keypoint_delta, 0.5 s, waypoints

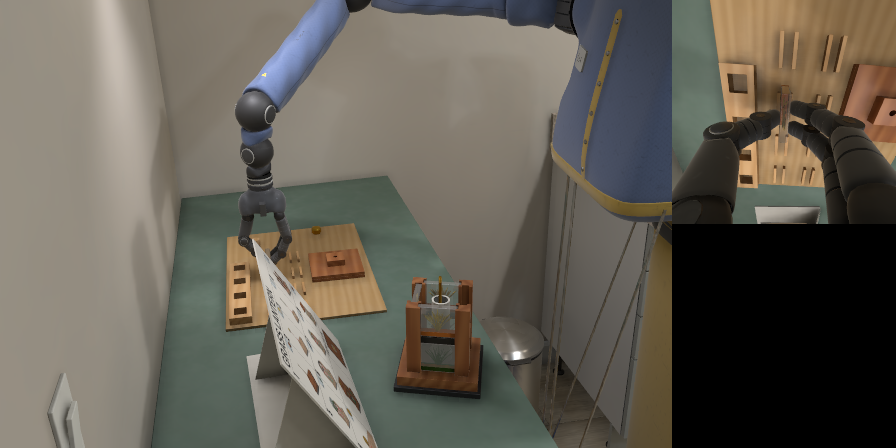R -214 779 1555, -1 100 0, 99 1 14, 7, tips 0 -14 176, 15 15 178, -15 15 178. Base. Camera 850, -2 41 91, 100 6 0

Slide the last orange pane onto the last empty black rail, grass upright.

R535458467506500498492499499t500512495i500489496m500489496 B500500500
